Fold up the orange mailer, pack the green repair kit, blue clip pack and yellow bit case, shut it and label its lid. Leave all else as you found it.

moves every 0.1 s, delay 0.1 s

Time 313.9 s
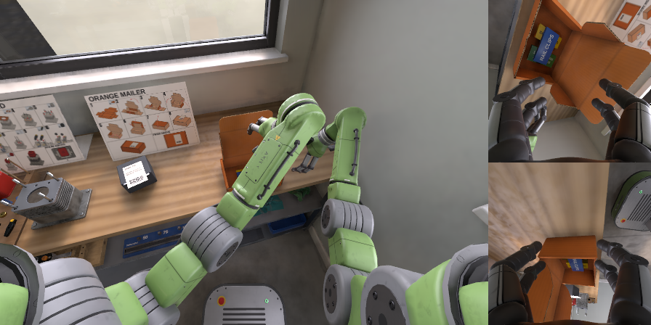C553 R550650372451587505518515403084t518450647i518550647m482550646r482451647e563611297 L517609364479581555448443564077t518550647i518457647m482457647r482543647e487597280 E500552

R474516504490494500500 L490476542498522511500t500491500i500512500m500512500r500488500
R488513502491498498500 L489482544498518508500t500491500i500512500m500512500r500488500
R497510500495500498500 L493489528499511504500t500490500i500506500m500505500r500494500
R500509498498501499500 L497496509t500488500i500505500m500505500r500495500
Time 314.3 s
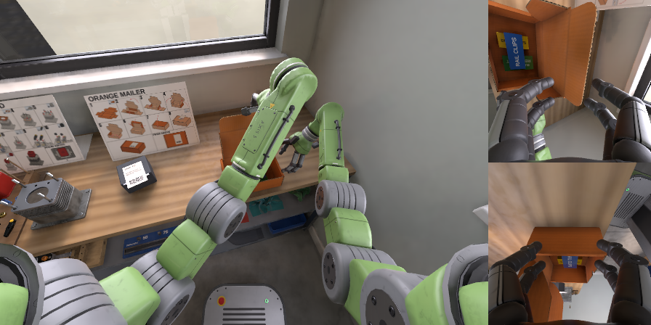C553 R541657373451586488527502404084t518450647i518550647m482550646r482451647e561607304 L514600381483580558478440577052t518539647i518471647m482471647r482529647e488590291 E500552

R500509497 Lt500492500i500502500m500502500r500498500
R500510496 Lt500492498i500515496m500516496r500484496
R500511497500500499500 Lt500498500i500501500m500501500r500499500
Lt500493499i500506498m500507498r500493498
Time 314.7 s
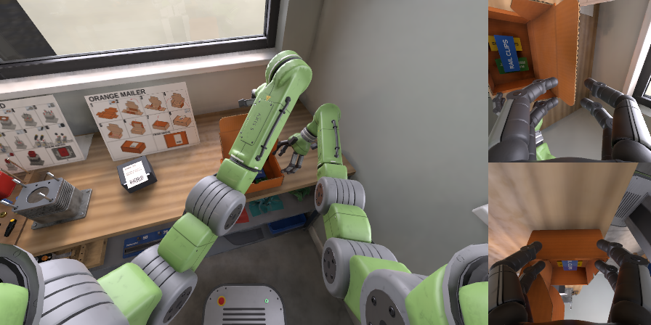C552 R541658375451586487526501403084t518450647i518550647m482549645r482449647e561607307 L514599382484580558480439577032t518527646i518480645m482479646r482520646e487590292 E500552

Rm500501502r500501500 Lt500499500i500494501m500494501r500507501
Li500495501r500505501
Lt500502501
Rm500499502
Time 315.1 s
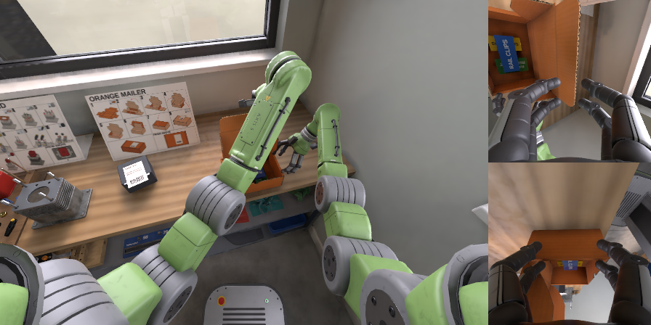C553 R541658375450586487526500403084t518450647i518550647m482551646r482451646e561607307 L514600383484580558479440577034t518526646i518476646m482476646r482525646e487590292 E500552

Rm500499502
hold
Rm500499503
hold
hold
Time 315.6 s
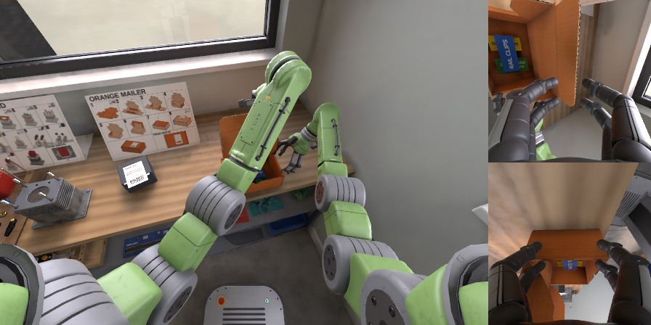C552 R542658375451586486526500404084t518450647i518550647m482550646r482450646e561606307 L514600383484580558479440577036t518526647i518474647m482475646r482526647e487590292 E500552

Rr500499501
hold
Rm500499501
Rr500499500
L499503501
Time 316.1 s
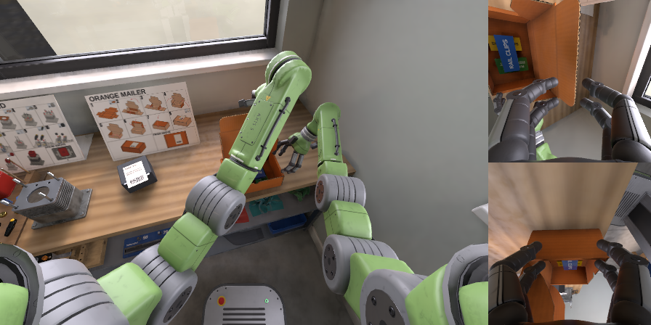C552 R542658375451586486526500403084t518450647i518550647m482550647r482450647e561606307 L514600383484580558479440577036t518526647i518474647m482475646r482526647e487590292 E500552

L498517508
Rr500499500 L496532516502500501500
Rm500499501 L495539517508500502500
L497538512515500503500
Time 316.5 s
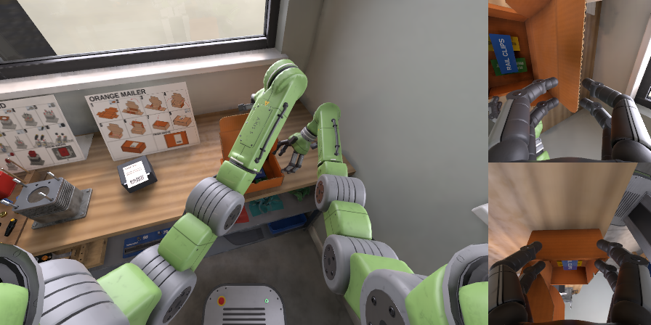C552 R542658375451586486526500403084t518450647i518550647m482550647r482450647e561606307 L513607386484579559480439577036t518526647i518474647m482475646r482526647e486594293 E500552

L501529497526500506500
Re498508494 L503517486534500508500e490560455
Re498512495 L501507493531500508500e493535472
Rr500498500 L497502509524500507500
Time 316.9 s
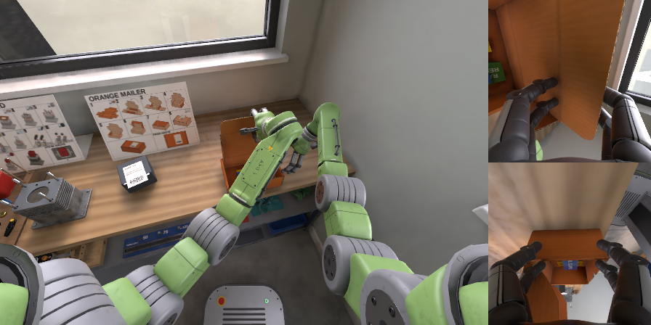C553 R542658375450586487526500403084t518450647i518550647m482551646r482450646e561606307 L513618387478554581486416552037t518527647i518474647m482474646r482526647e483614280 E500552

L495502516522500506500t500498499
L495505515522500505500
Rr500500501 L496507511522500505500i500503500
L497509508520500505500
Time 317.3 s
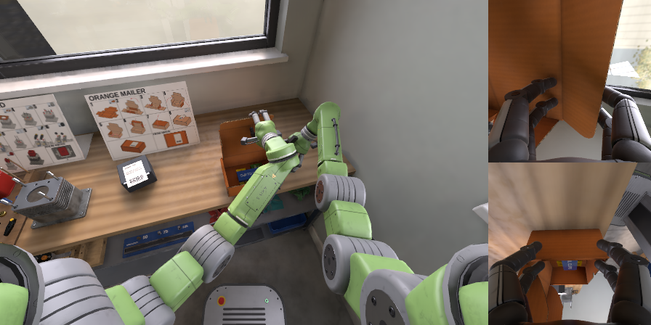C552 R541657375451586486526500403084t518450647i518550647m482550646r482450646e561606308 L512618392474524594494403524039t518527647i518473646m482474646r482526647e480621275 E500552

L498512506517500505500t500497500
L499515504514500504500m500499501
Rm500500501 L500517500509501502500
L500517498i500497501
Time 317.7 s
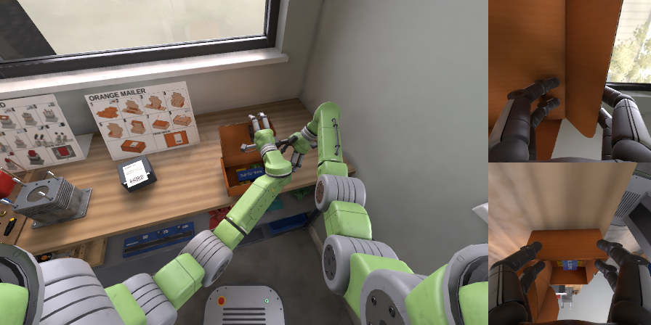C552 R542657375451586487526500403084t518450647i518550647m482550646r482450647e561606308 L511622394474499596501400499034t518527647i518477646m482476646r482526647e479628274 E500552

L500514497m500497501
L500512498t500496499i500497501m500497501
Li500497501m500497501
Li500497500r500498499
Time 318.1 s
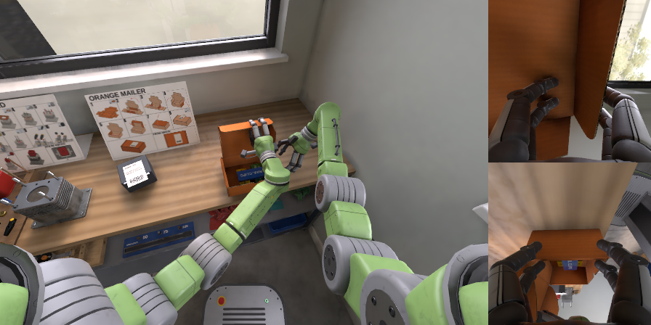C552 R542657375451586487526500403084t518450647i518550647m482550646r482450647e561606308 L512626393474497597501400497036t518528647i518475647m482475647r482528647e479629273 E500552

Lt500494499r500497499
L499503499499499500500i500497500r500496499
L501498493493499498500t500493498m500497500
L503491486487500496500i500499500r500495499
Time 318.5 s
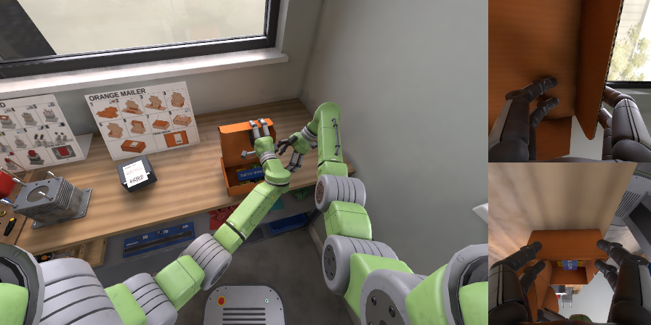C552 R542657375450586487526500403084t518450647i518550647m482550646r482450647e561606308 L512626392474498596501400498039t518528647i518473647m482474647r482529647e479629273 E500552

L504486480484500495500t501493498i500501500m500500499
Rr500499500 L505483476482500495500r500496499
L508482473481500495500t500499500m500502500r500499500
Rm500499502 L509482471480500495500t500506501i500498500m500498500r500504500
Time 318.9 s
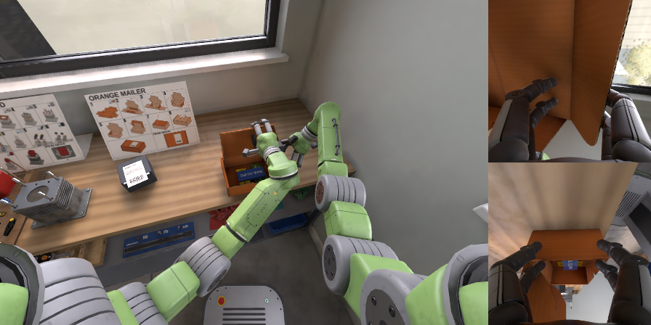C552 R542657375450586487526500403084t518450647i518550647m482550646r482450647e561606307 L514620383475523594494403522032t519521645i518473647m482473646r482524646e479626270 E500552

Rr500499500 L507481473478500495500t499513501i500492500m500493500r500510500
L505478479476499494500t500514501i500491500m500491500r500511501
L503466490473499493500t500509500i500493500
L501454502472500493500t500503500r500504500
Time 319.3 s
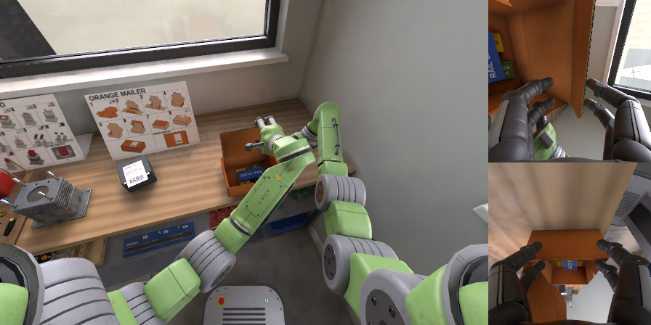C552 R542657375451586486526500403084t518450647i518550647m482550647r482450646e561606308 L517611373479558579485418555054t519536646i518466647m482466647r482534647e484612274 E500552

L496454518473500494500
Re498509494 L492464529477500494500e511443552
L493480521486500496500
L497493508
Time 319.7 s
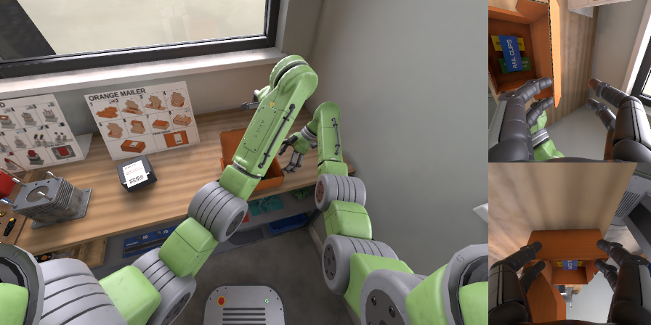C552 R541657375451586486526500403084t518450647i518550647m482550647r482450646e561606307 L515597380484580558479440577056t518536646i518464647m482465647r482536646e488593290 E500552

hold
L500499498
L499501502499500500500
Rm500499501 L496512517497500499500
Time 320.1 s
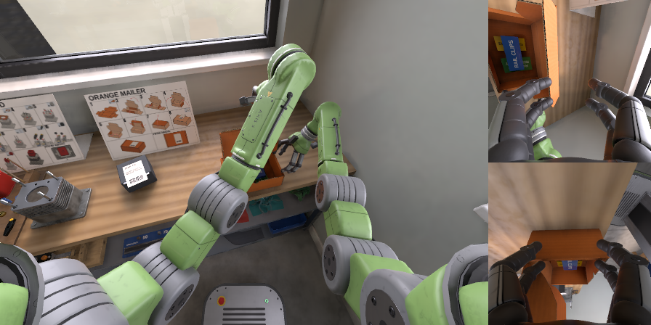C552 R542657375451586486526500403084t518450647i518550647m482550647r482450646e561606307 L515597380484581556479442578056t518536646i518464647m482465647r482536646e488589293 E500552

L493522527495500498500
R499511497 L497522508
L505517480
L510517462
